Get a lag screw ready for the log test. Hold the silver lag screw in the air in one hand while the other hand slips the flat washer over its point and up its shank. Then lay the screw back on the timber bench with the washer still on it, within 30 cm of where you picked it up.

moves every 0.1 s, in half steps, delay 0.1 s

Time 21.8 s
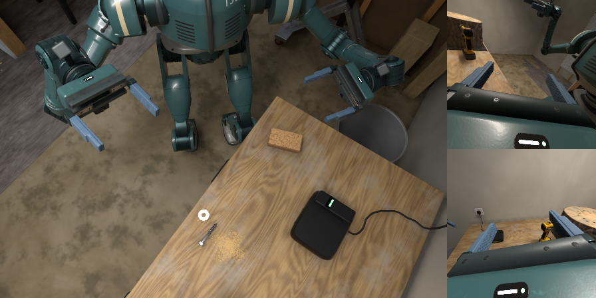C568 R459621308571507430433476430110e388684358 L561665352407508464464496593110e598704432

hold
R503512495500500502500
R506528490499500504500
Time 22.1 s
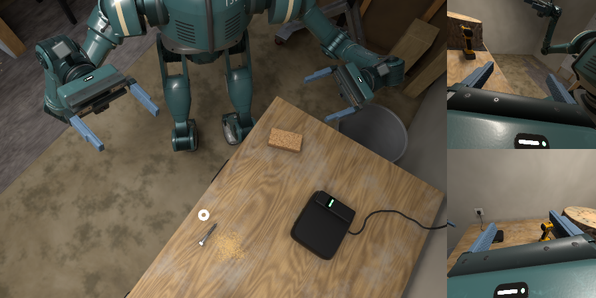C568 R459622308571508430433476430110e388685358 L561665352407508464464496593110e598704432

R514556480498500511500
R520582471496498519500
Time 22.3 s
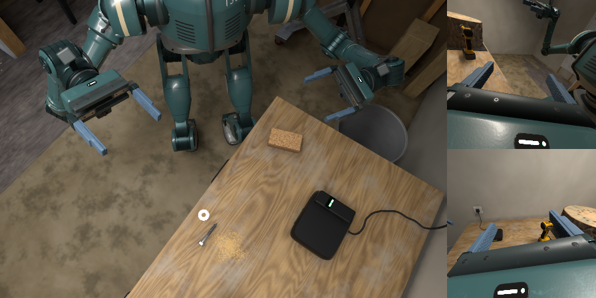C568 R460625307571509430433474430110e388686359 L561665352407508464464496593110e598704432

R524598463495498524500
R524602461494498526500
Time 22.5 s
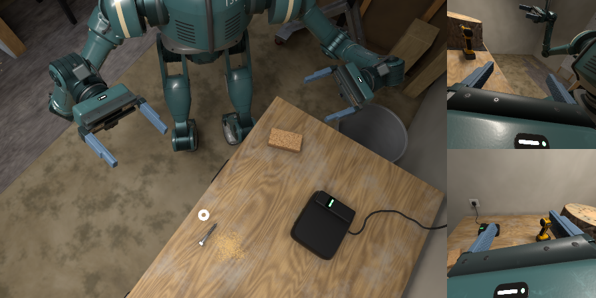C568 R463637302570515430437467430110e388691363 L561665352407508464464496593110e598704432

R524604463495496530500
R524604463496496534500
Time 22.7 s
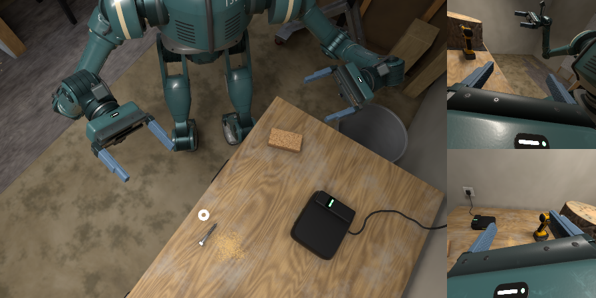C568 R465645299569519430440461430110e388693365 L561665352407508464464496593110e598704432

R524600463494494534500
R523596466494492534500
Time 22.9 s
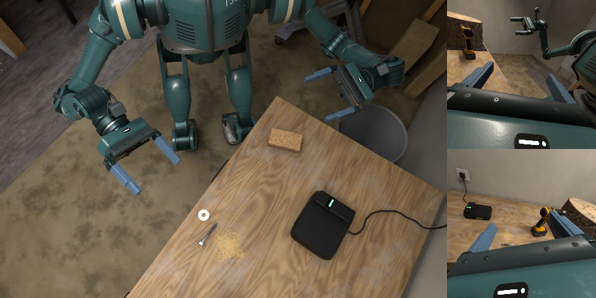C568 R467656295568526431447452430110e388694366 L560665352407508464464496593110e598704432

R519592469494490536500e509504496
R520584471494490536500
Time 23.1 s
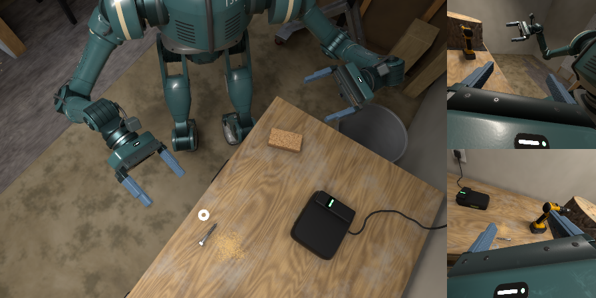C568 R470667292566533433456444430110e388695367 L560665352407508464464496593110e598704432

R520580473496490536500
R517576475496488536460
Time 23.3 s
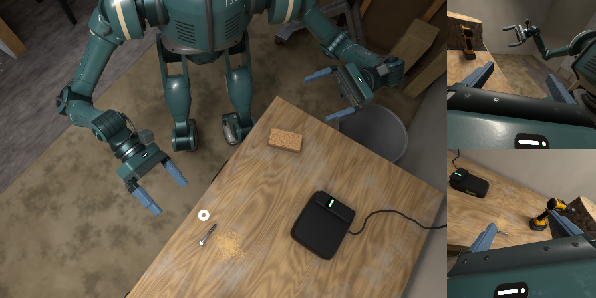C568 R472677288563542435469437429110e390695365 L561665352407508464464496593110e598704432

R515572476496486534460
R515570478496486534460
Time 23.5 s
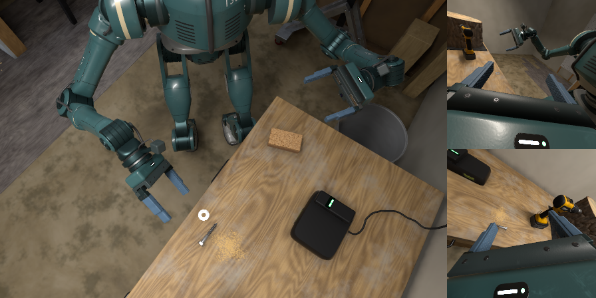C568 R473683286561548436478433429102e391694364 L561665352407508464464496593110e598704432

R515568478496486534460
R516564480498484533460
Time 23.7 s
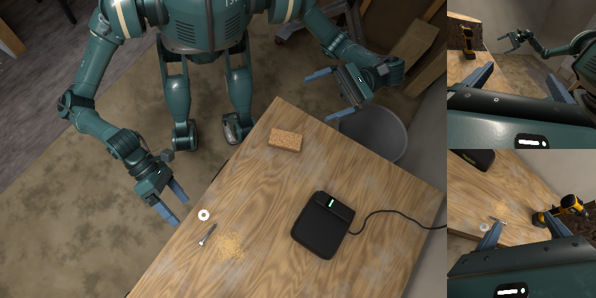C568 R475693282557555439493429429080e393693361 L561665352407508464464496593110e598704432

R514562480500482533460
R514560480500482533460
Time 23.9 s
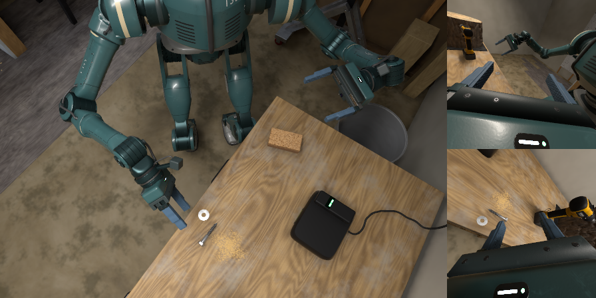C568 R476699280553562443507429430062e396692359 L560665352407508464464496593110e598704432

R512558481497480531466
R512556483499480531500
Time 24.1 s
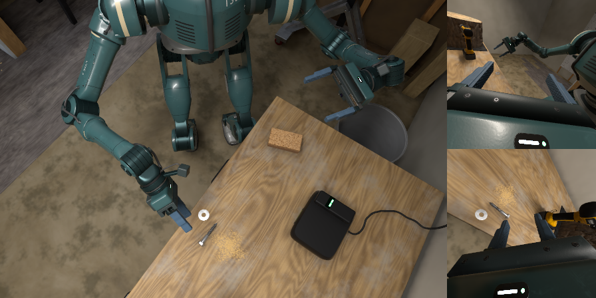C568 R477704278550567445516430430048e397692357 L561665352407508464464496593110e598704432

R511554485499480531500
R511554485501478531500
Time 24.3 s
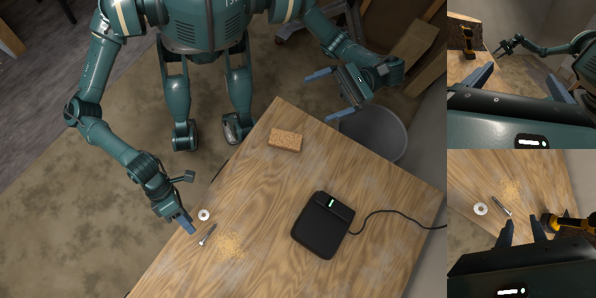C568 R478710277547572449529433432030e400691355 L560665352407508464464496593110e598704432

R510552483501478531500
R510550483503476528500
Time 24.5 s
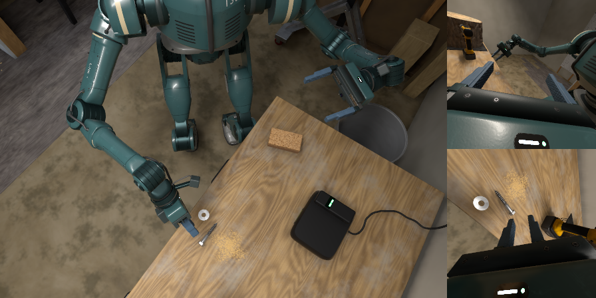C568 R479717274541578453545438436028e405689351 L560665352407508464464496593110e598704432

R511548485502478526500e541494482
R509544486502480524500
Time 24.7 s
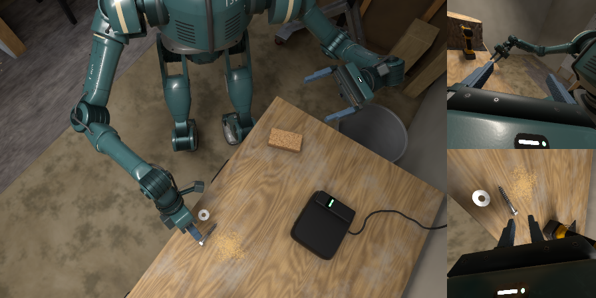C568 R480721273538582457554442438028e407688350 L561665352407508464464496593110e598704432

R508534490503482520500
R504524493503488514500
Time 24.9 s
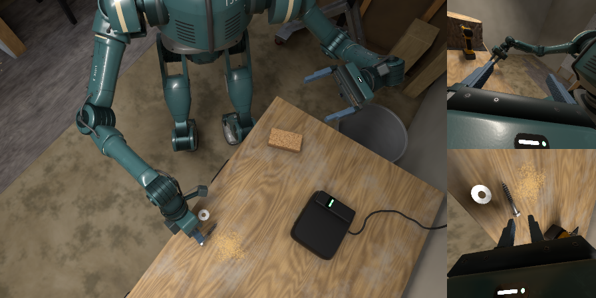C568 R481726271533586461564449443028e413687347 L561665352407508464464496593110e598704432

R503514495502494508500
hold
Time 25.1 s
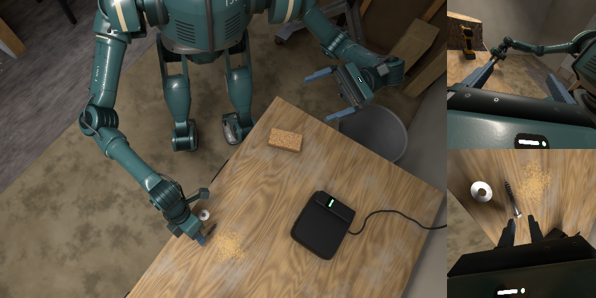C568 R481728271531587462567452444028e415686346 L561665352407508464464496593110e598704432

hold
R500500500
R500508502500498500500
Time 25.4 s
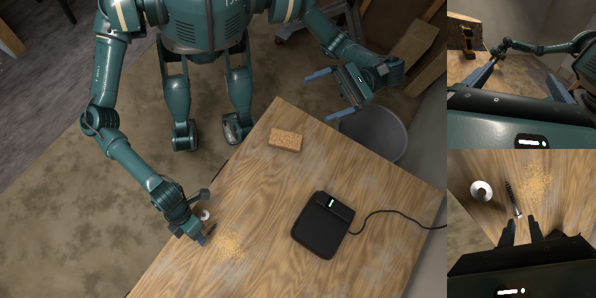C568 R481728270531587462568452444028e415686346 L561665352407508464464496593110e598704432

R501516504500494500500
R502526501500490498500
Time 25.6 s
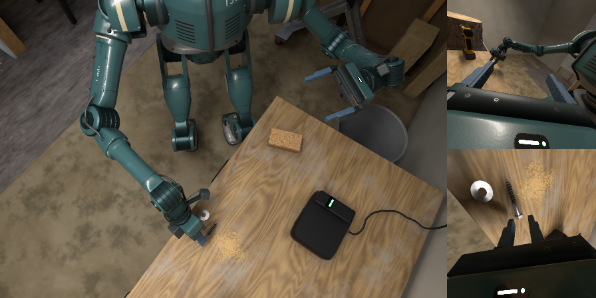C568 R481729271531587463568452445028e415686346 L561665352407508464464496593110e598704432

R503534495498488499500
R504532491
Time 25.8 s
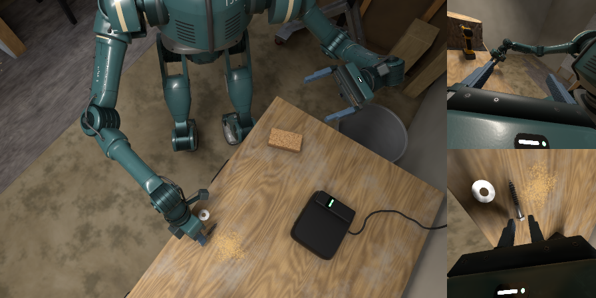C568 R482733270534587464571451449028e415688347 L560665352407508464464496593110e598704432

R504522489
R502512491
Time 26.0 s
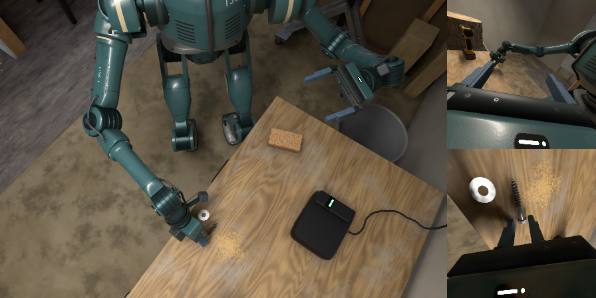C568 R482736269534587464571451450028e417688347 L561665352407508464464496593110e598704432

R499508494
R499506496
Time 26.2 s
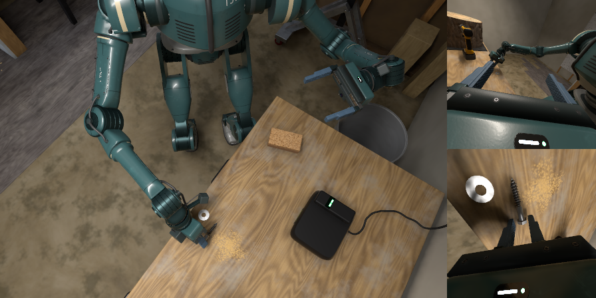C568 R482736269534587464571451450028e417688347 L560665352407508464464496593110e598704432

R499506496500500500500
hold
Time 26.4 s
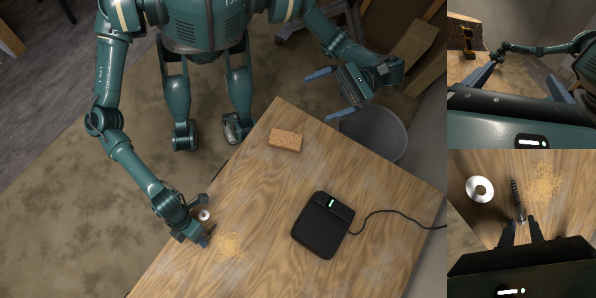C568 R482736269535587464571451450028e417688347 L561665352407508464464496593110e598704432

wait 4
R499504496
hold
hold
R500504498498500500472
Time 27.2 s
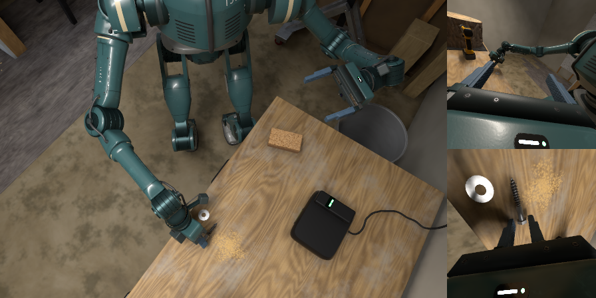C568 R482736269535587465571451450028e417688347 L561665352407508464464496593110e598704432

hold
hold
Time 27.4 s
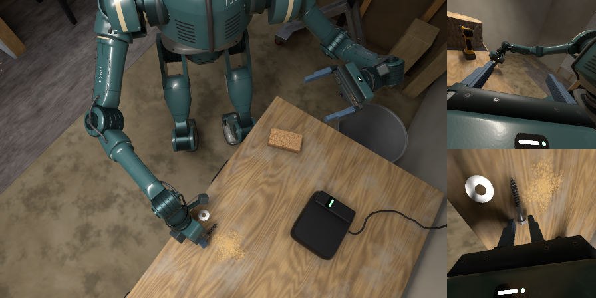C568 R482736269535587464571451450019e417688347 L561665352407508464464496593110e598704432

hold
hold
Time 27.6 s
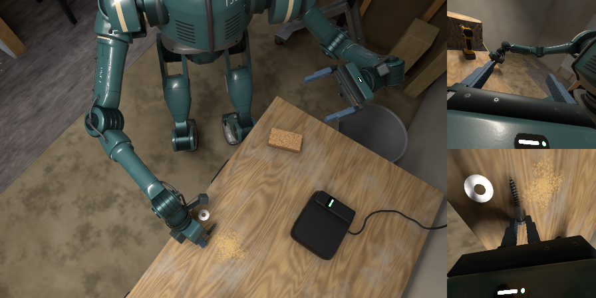C568 R482736268535587464571451450018e417688347 L561665352407508464464496593110e598704432

R500504498
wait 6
R498488500 L487508489
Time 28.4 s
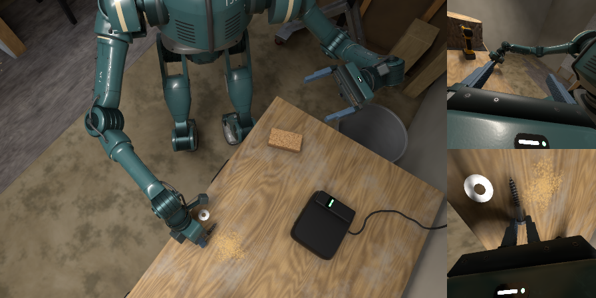C568 R482736268535587464571451450018e417688347 L561665352407508464464496593110e598704432

R495472503502502500500 L470516478501498498500
R497458505506512490500 L448526463503498495500
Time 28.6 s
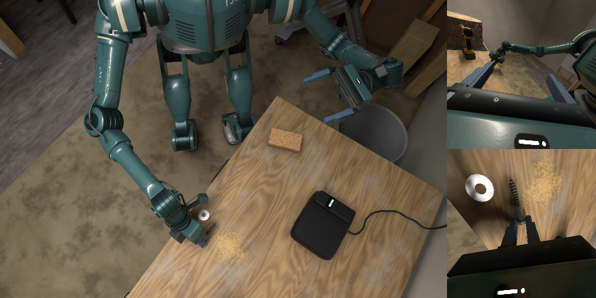C568 R482735269534587464571451450018e417688347 L559666350407508464464496593110e598704432

R496458507508522482500 L433536450504496493500
R496466507511524477500 L423544442506496490500
